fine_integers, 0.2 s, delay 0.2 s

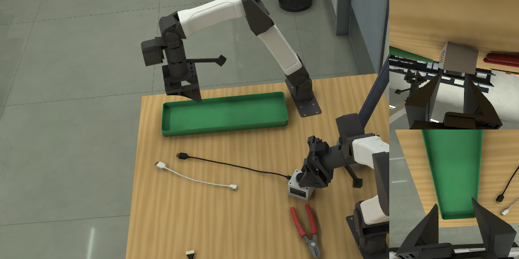R 398 -294 115, -2 0 -100, 5 100 0, 75. L 171 86 57, 80 -36 -49, 41 91 0, 51. Camera 481 1106 1293, -3 -72 -69, -98 16 -13
39782,-29421,11523,-759,-31191,-5,7500,17133,8631,5659,4378,20442,-2556,5100

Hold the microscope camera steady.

39782,-29420,11522,-759,-31191,-5,7500,17192,8570,5659,4444,20395,-2551,3537
